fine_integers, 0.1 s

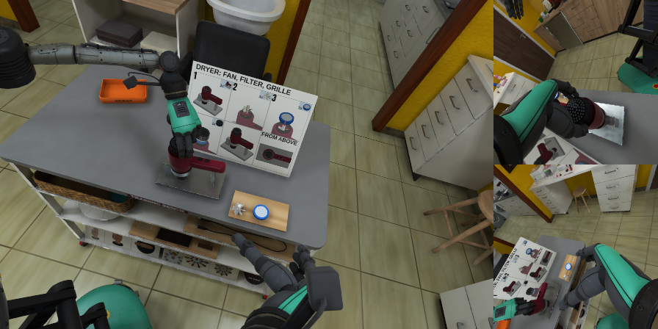R 483 -146 380, 26 82 -50, 78 -48 -39, 96, tips 15 -12 123, 21 106 124, 4 106 125, -13 107 122, -28 104 102. L 512 266 169, 1 0 -100, 9 100 0, 63, tips 15 -8 124, 24 -85 125, 6 -86 126, -10 -40 66, -22 -39 59. Base. Camera 322 -208 760, 44 44 -79, 83 -53 16
48333,-14612,37987,-20389,-8621,-8195,9600,1495,-1203,12307,2111,10563,12425,395,10632,12533,-1254,10667,12163,-2813,10436,10223,51216,26598,16928,1414,31329,-27,6279,1478,-782,12444,2374,-8535,12543,602,-8587,12553,-981,-3974,6604,-2163,-3862,5905,0,0,0

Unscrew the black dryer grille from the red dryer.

48303,-14635,37947,-20376,-8626,-8188,9600,1492,-1200,12307,2113,10562,12425,393,10631,12533,-1256,10666,12164,-2814,10435,10224,51220,26469,16943,8185,30394,26,6244,1537,-758,12445,2375,-8517,12543,604,-8569,12550,-982,-3977,6619,-2133,-3884,5830,-17,5,4
